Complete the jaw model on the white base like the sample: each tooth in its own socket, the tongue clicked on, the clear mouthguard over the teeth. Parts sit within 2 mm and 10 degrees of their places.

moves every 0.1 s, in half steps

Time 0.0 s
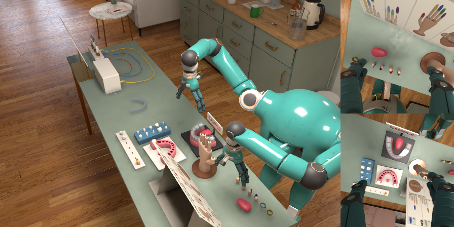C539 R511727547501600500571499429126t500425646i512574647m488574647e544689612 L550761471501600500429500571126t500575645i512426647m488426647e608715425

Rt500501500i500499500m500499500
R494504502500510500500t500509500i500491500m500491500
R487512504500526500500t500512500i500488500m500488500
R478522509501550502500t500511500i500489500m500489500
R466532513500572500500t500508499i500490499m500490499
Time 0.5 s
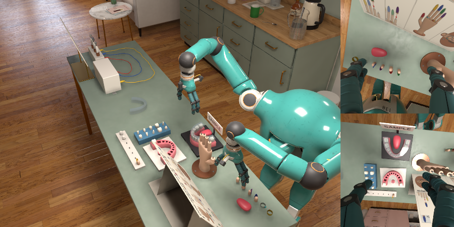C539 R507730549500600500549500413106t500438646i512561647m488561647e545688612 L550761471501600500429500571126t500575645i512426647m488426647e608715425

R457540518500588500500t500506500i500489500m500489500e509488495
R452544520500596500500t500506500i500489500m500489500e501496496
R449546518501602502500t500506500i500488500m500488500e491504497
R451544518499602503500t500507500i500489500m500489500e486508496
R451544518498602501500t500508500i500489500m500489500
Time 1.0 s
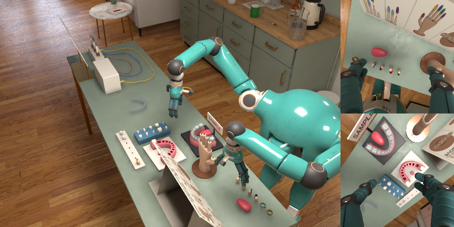C539 R494742554500600500461500408080t500447646i512544647m488544647e544687610 L550761471501600500429500571126t500575645i512426647m488426647e608715425

R451546518500602500500t500508500i500488500m500488500
R449546518500604500500t500509500i500488500m500488500
R449546518501604502500t500509500i500488500m500488500
R451546518501602502500t500509500i500488500m500488500
R451546518501602502500t500511500i500487500m500487500
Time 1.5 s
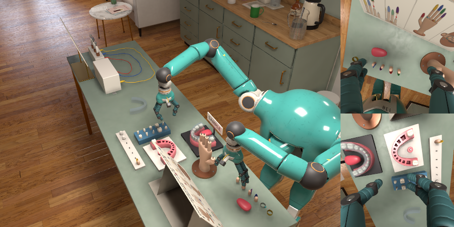C539 R481755559501600500402501479049t500460646i512527647m488527647e540687606 L550761471501600500429500571126t500575645i512426647m488426647e608715425

R449544518499604503500t500512500i500487500m500487500e478504478
R449544518498604501500t500512500i500494500m500494500e476506476
R451544518500602500500t500513500i500494500m500494500
R451546518501602502500t500513500
R449546516501602502500t500502499i500497499m500497499
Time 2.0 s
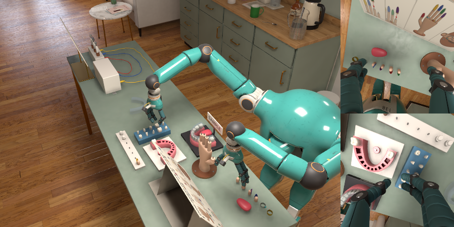C539 R467767564501600500427500568019t500479646i512516647m488516647e532691600 L550761471501600500429500571126t500575645i512426647m488426647e608715425

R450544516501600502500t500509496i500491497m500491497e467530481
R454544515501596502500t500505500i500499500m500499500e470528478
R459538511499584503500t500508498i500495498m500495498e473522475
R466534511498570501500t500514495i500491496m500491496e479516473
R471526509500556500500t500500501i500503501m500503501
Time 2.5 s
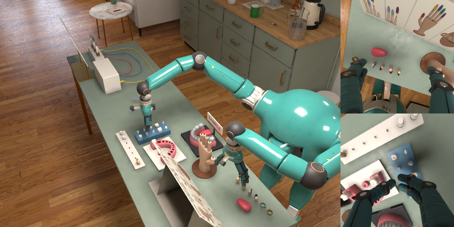C539 R457777568500600500492500600003t500488643i512509644m488509644e524698594 L550761471501600500429500571126t500575645i512426647m488426647e608715425

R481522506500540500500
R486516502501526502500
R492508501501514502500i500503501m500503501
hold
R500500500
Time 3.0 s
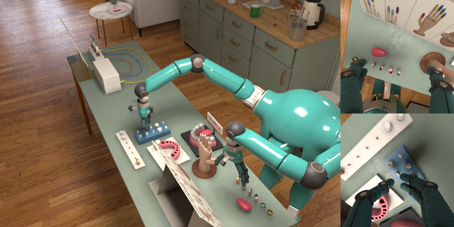C539 R454780569500600500515500599012t500485645i512514647m488514647e522699590 L550761471501600500429500571126t500575645i512426647m488426647e608715425

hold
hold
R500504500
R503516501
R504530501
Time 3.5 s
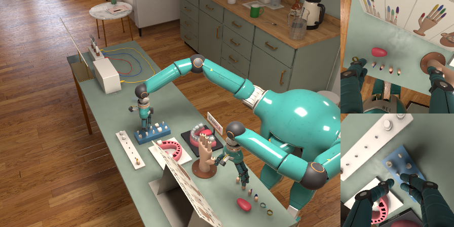C539 R454782569500600500514500599012t500485645i512514647m488514647e522700590 L550761471501600500429500571126t500575645i512426647m488426647e608715425

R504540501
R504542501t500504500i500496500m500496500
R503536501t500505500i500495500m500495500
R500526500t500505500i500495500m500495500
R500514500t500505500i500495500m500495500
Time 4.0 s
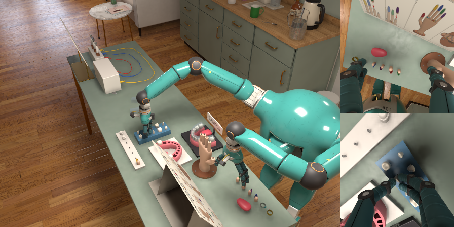C539 R455792570500600500514500599003t500490645i512510647m488510647e521703589 L550761471501600500429500571126t500575645i512426647m488426647e608715425

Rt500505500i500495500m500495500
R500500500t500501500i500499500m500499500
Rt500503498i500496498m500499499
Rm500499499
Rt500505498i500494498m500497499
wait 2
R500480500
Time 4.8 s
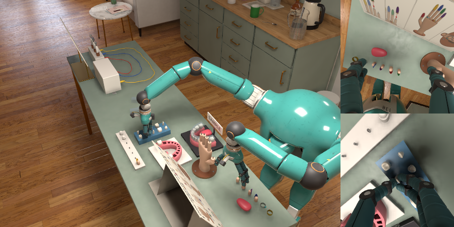C539 R455792569500600500514500599000t500492645i512509647m488504646e521703589 L550761471501600500429500571126t500575645i512426647m488426647e608715425

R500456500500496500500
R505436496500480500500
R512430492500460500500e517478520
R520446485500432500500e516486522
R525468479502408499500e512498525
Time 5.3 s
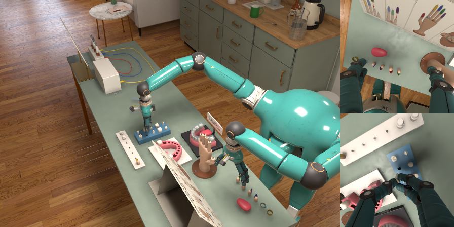C539 R456778568499600500493500600000t500492645i512509647m488504646e525698595 L550761471501600500429500571126t500575645i512426647m488426647e608715425

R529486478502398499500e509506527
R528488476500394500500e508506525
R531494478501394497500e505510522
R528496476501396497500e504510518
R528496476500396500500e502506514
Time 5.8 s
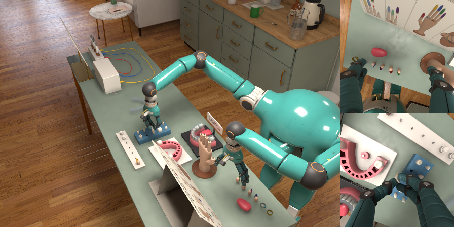C539 R464775561500600500414500551000t500492645i512509647m488504646e526700601 L550761471501600500429500571126t500575645i512426647m488426647e608715425

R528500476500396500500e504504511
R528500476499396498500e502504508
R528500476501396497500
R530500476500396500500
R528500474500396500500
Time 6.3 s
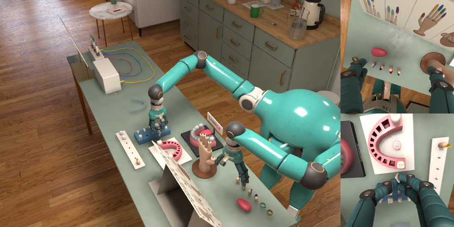C539 R472774554500600500413500450000t500492645i512509647m488504646e527701603 L550761471501600500429500571126t500575645i512426647m488426647e608715425

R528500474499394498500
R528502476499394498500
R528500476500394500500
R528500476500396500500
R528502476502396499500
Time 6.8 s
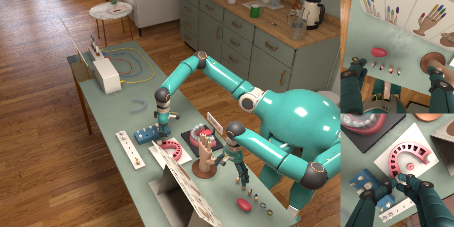C539 R480774547500600500494500400000t500492645i512509647m488504646e527704605 L550761471501600500429500571126t500575645i512426647m488426647e608715425

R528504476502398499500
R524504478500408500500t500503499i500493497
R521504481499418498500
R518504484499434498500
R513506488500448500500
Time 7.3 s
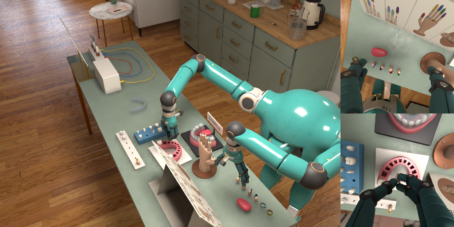C539 R486775541500600500568500427000t500492645i512509647m488504646e525708605 L550761471501600500429500571126t500575645i512426647m488426647e608715425

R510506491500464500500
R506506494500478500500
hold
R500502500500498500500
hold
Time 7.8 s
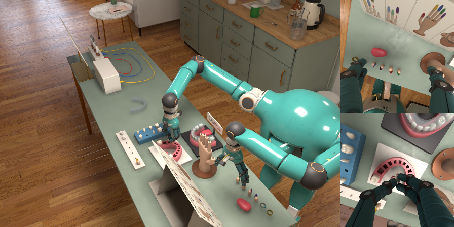C539 R488776540500600500581500441000t500492646i512509647m488504646e524710605 L550761471501600500429500571126t500575645i512426647m488426647e608715425

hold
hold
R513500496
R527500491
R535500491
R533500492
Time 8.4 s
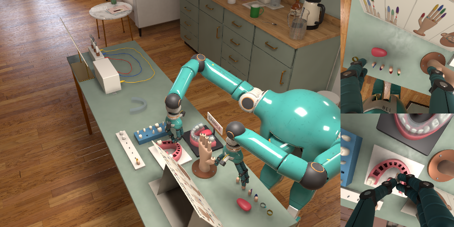C539 R492776539500600500581500441000t500492646i512509647m488504645e525707605 L550761471501600500429500571126t500575645i512426647m488426647e608715425

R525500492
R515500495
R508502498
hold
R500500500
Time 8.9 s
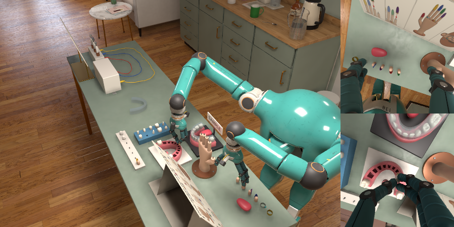C539 R496777538500600500581500441000t500492646i512509647m488504645e526705605 L550761471501600500429500571126t500575645i512426647m488426647e608715425

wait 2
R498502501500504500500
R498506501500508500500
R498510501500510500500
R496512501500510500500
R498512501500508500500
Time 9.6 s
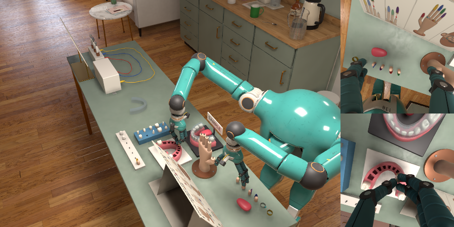C539 R496778538500600500576500436000t500492646i512509647m488504645e526706605 L550761471501600500429500571126t500575645i512426647m488426647e608715425

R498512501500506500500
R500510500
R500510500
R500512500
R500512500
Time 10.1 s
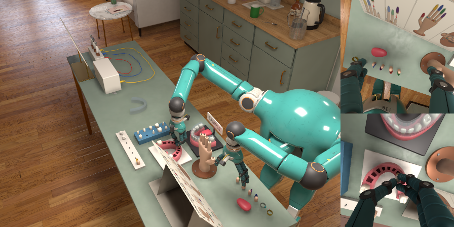C539 R496781538500600500575500434000t500492646i512509647m488504645e525708605 L550761471501600500429500571126t500575645i512426647m488426647e608715425

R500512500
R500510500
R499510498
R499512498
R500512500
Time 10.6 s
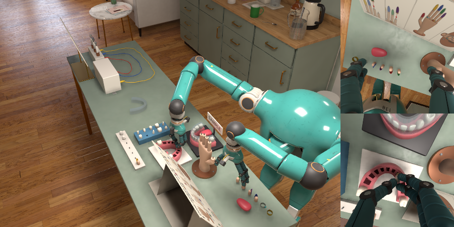C539 R496784538500600500575500434000t500492646i512509647m488504645e524710605 L550761471501600500429500571126t500575645i512426647m488426647e608715425

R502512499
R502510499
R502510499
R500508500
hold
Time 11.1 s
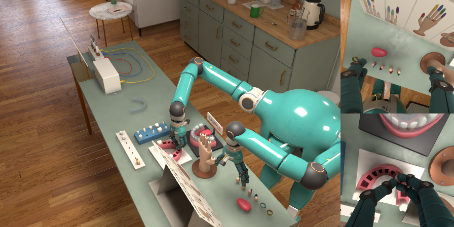C539 R496787538500600500575500434000t500492646i512508647m488504645e523712605 L550761471501600500429500571126t500575645i512426647m488426647e608715425

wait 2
Rt500501500i500497499
Rt500501500i500499500
Rt500498500i500502500m500502500
Rt500497500i500503500m500503500
Rt500496500i500504500m500505500
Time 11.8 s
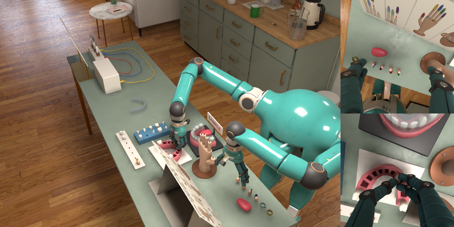C539 R496787538500600500575500434001t500490646i512511647m488505645e523712605 L550761471501600500429500571126t500575645i512426647m488426647e608715425

Rt500494500i500506500m500507501
Ri500504500m500507501
Ri500502500
Ri500500499m500503500
Rm500502500
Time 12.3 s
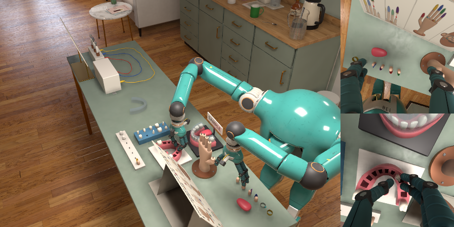C539 R496787538500600500575500434013t500484646i512515646m488514646e523712605 L550761471501600500429500571126t500575645i512426647m488426647e608715425

hold
hold
R500490500
R500472500
R483460514t500499500i500501500m500501500
R458462539500498500500
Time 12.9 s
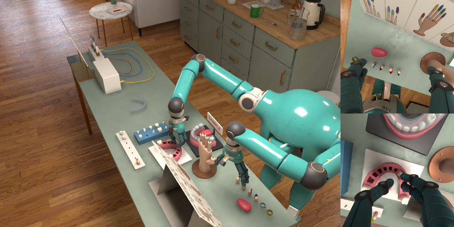C539 R493781540500600500575500434014t500484646i512515646m488515646e525707605 L550761471501600500429500571126t500575645i512426647m488426647e608715425

R433474559m500501500
R416486573500498500500
R409496577
R407498578500498500500
R409500577500496500500
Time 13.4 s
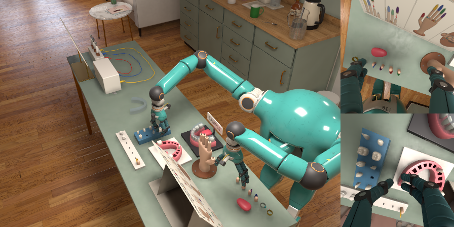C539 R470778560501600500576499435015t500483646i512516646m488515646e528702605 L550761471501600500429500571126t500575645i512426647m488426647e608715425

R411500577
R417504570501498502500
R425510562
R441520550503498501500
R458528534
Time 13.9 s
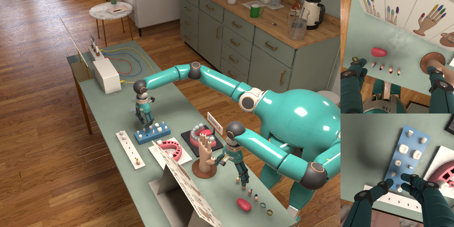C539 R451782577501600500577499437015t500483646i512516646m488515646e521719605 L550761471501600500429500571126t500575645i512426647m488426647e608715425

R474530519
R490524507
R499516503
R500508500
hold
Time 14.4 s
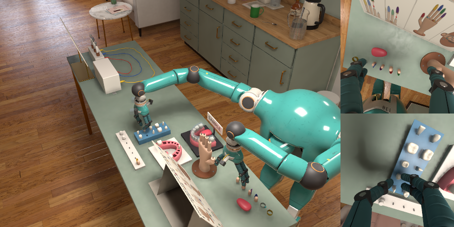C539 R449786578500600500578500437015t500483646i512516646m488515646e519724604 L550761471501600500429500571126t500575645i512426647m488426647e608715425

hold
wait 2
R501510497
R501520496
R501528497
R500526500t500505500i500496500m500496500
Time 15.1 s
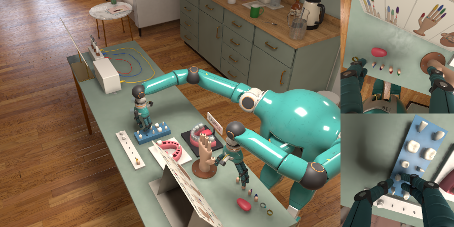C539 R449790578500600500578500437015t500483646i512516646m488515646e519725604 L550761471501600500429500571126t500575645i512426647m488426647e608715425

R500522500t500506500
R499514498t500506500i500495500m500495500
Rt500506500i500495500m500495500
R500502500t500501500i500495500m500495500
Ri500501500m500495500
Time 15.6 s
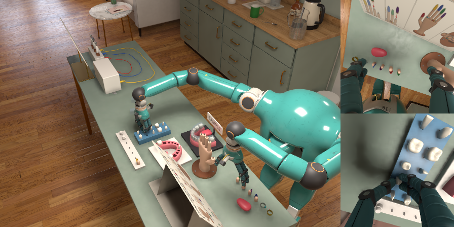C539 R449793578500600500577500437005t500489647i512511647m488510647e519726604 L550761471501600500429500571126t500575645i512426647m488426647e608715425

Rt500505498i500498499m500499499
Rt500507497i500497498m500499498
Rt500506498i500497499m500500499
hold
Rm500498499
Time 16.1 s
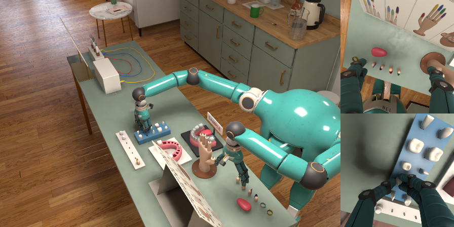C539 R449793578500600500577500437004t500490646i512511647m488510646e519726604 L550761471501600500429500571126t500575645i512426647m488426647e608715425

hold
hold
R499482498t500505498i500496499
R501460497
R506432498500506500500i500496498
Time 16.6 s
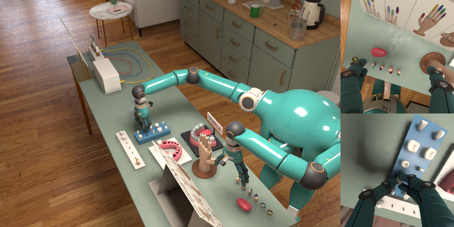C539 R449787577500600500577500436003t500490646i512511647m488510646e519725604 L550761471501600500429500571126t500575645i512426647m488426647e608715425

R512418492500516500500
R533430471500546500500
R558456450500578500500
R570478442500596500500
R573490439498600501500
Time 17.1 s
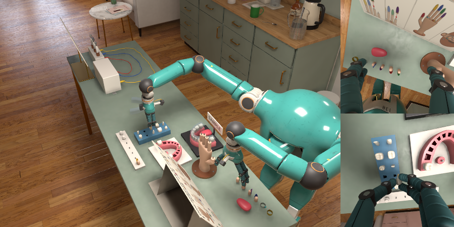C539 R460774568500600501536501407003t500490646i512511646m488510646e524709606 L550761471501600500429500571126t500575645i512426647m488426647e608715425

R570500438497600499500
R570502438497602499500
R570502438497600499500
R570500438498600501500
R568500438498600501500
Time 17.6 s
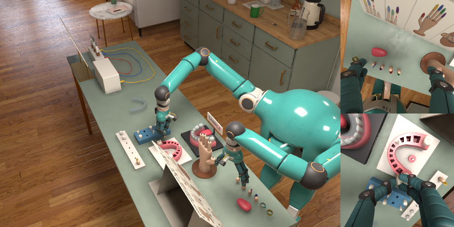C539 R479774551499600500448500415003t500490646i512511646m488509646e530697604 L550761471501600500429500571126t500575645i512426647m488426647e608715425

R565500439497596499500
R558502446499586498500
R552504452499574498500
R542506461498560501500
R533506471498548501500
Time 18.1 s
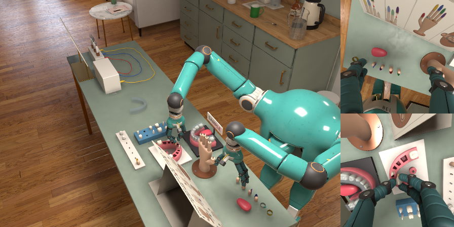C539 R495775537500600500403500476003t500490646i512511646m488509646e531692598 L550761471501600500429500571126t500575645i512426647m488426647e608715425

R521508481500532500500
R512508490499518498500
R505506496497508499500
hold
hold
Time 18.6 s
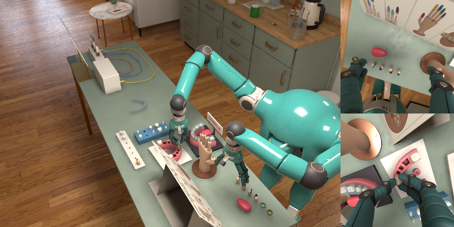C539 R497776535500600500401500488003t500490646i512511646m488509646e531691596 L550761471501600500429500571126t500575645i512426647m488426647e608715425

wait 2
R500502500
R500506500
R499510503
R499512503500502500500
R501512502
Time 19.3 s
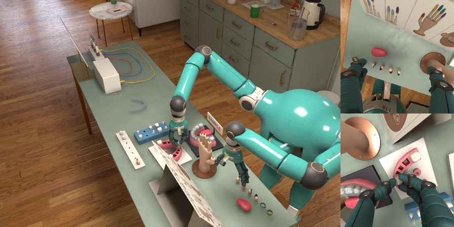C539 R497778535500600500401500489003t500490646i512511646m488509646e530691596 L550761471501600500429500571126t500575645i512426647m488426647e608715425

R501510502
R501510502
R500510500
R500510500
R500510500
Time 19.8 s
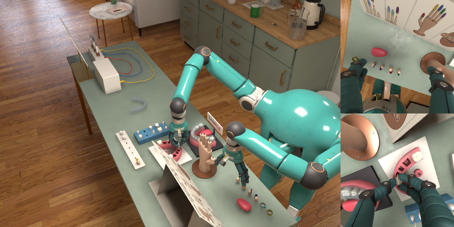C539 R497781535500600499401500489003t500490646i512511646m488509646e529692596 L550761471501600500429500571126t500575645i512426647m488426647e608715425

R500512500
R500512500
R499510498
R499510498
R500510500
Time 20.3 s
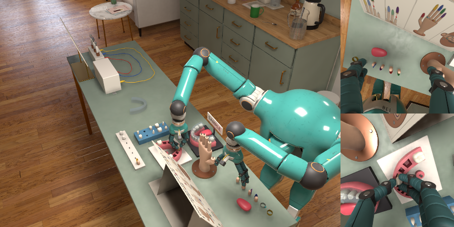C539 R497784535500600499401500489003t500490646i512511646m488509646e528693596 L550761471501600500429500571126t500575645i512426647m488426647e608715425

R500510500
R500510500
R499510498
R499512498
R499510498
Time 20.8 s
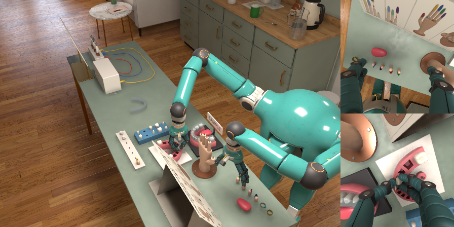C539 R497786535500600500401500489003t500490646i512511646m488509646e527694595 L550761471501600500429500571126t500575645i512426647m488426647e608715425

R499510498
R499510498t500504498m500499500
R500498500
Rt500504499
hold
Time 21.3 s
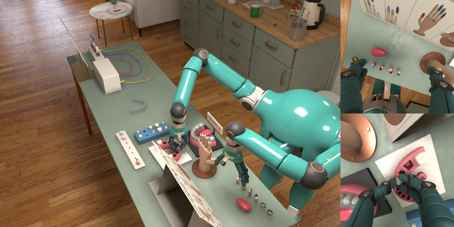C539 R497787535500600499401500489003t500490646i512511646m488510646e527694595 L550761471501600500429500571126t500575645i512426647m488426647e608715425

hold
hold
hold
R497500499503500501500t500502499i500497499m500499500
Rt500501500i500499500m500499500
Rt500499500i500501500m500501500
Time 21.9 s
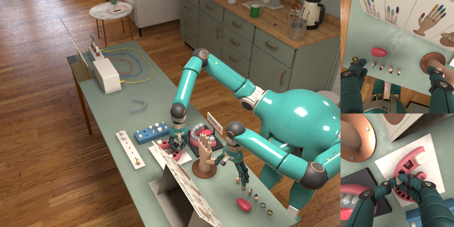C539 R497787535500600501401500489004t500490646i512511646m488509646e527693594 L551761471501600500429500571126t500575645i512426647m488426647e608715425

R500496500t500498500i500503500m500503500
R499480503500502500500t500497500i500504500m500505500
R490464507500510500500t500496500i500504500m500505500
R462462527500536500500t500496500i500502500m500502500
R431470547500566500500t500497499i500500499m500501500
